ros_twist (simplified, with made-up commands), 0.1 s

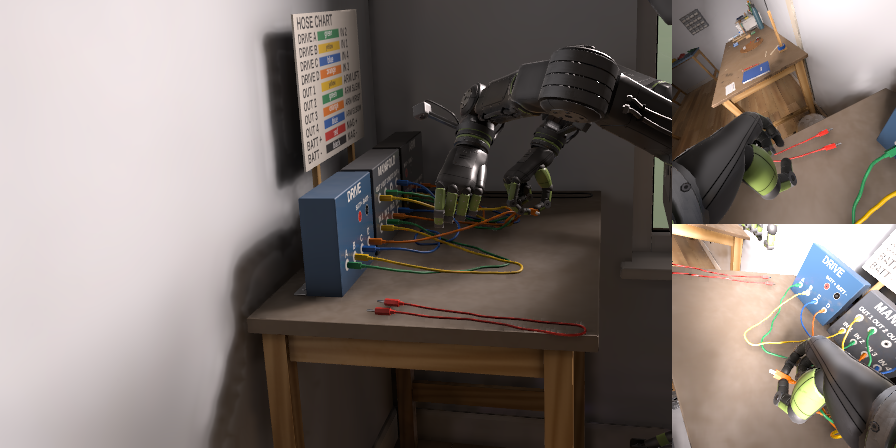R 349 -28 73, -12 15 -98, 82 57 -1, 1, tips 17 35 106, 19 56 108, 7 45 63, -10 43 56, -22 41 51. L 468 284 137, 24 0 -97, 1 -100 0, 9, tips 18 -30 106, 18 -65 108, 7 -43 74, -10 -40 66, -22 -39 59. Base. Camera 201 1583 504, 32 -91 -26, -95 -31 -7

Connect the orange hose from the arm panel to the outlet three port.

right_twist: {linear: {x: 0.059, y: -0.073, z: 0.096}, angular: {x: -0.02, y: 0.03, z: -0.90}}
right_gripper: {position: 0.000}
right_thumb: {thumb_x: 0.000, thumb_y: 0.000, thumb_z: 0.000}
right_index: {index_x: 0.000, index_y: 0.000, index_z: 0.000}
right_middle: {middle_x: 0.000, middle_y: 0.000, middle_z: 0.000}
right_ring: {ring_x: 0.000, ring_y: 0.000, ring_z: 0.000}
right_little: {little_x: 0.000, little_y: 0.000, little_z: 0.000}
left_twist: {linear: {x: 0.000, y: 0.000, z: 0.000}, angular: {x: 0.00, y: 0.00, z: 0.00}}
left_gripper: {position: 0.010}
left_thumb: {thumb_x: 0.000, thumb_y: 0.000, thumb_z: 0.000}
left_index: {index_x: 0.000, index_y: 0.000, index_z: 0.000}
left_middle: {middle_x: 0.000, middle_y: 0.000, middle_z: 0.000}
left_ring: {ring_x: 0.000, ring_y: 0.000, ring_z: 0.000}
left_little: {little_x: 0.000, little_y: 0.000, little_z: 0.000}
cmd_vel: {linear: {x: 0.000, y: 0.000}, angular: {z: 0.00}}
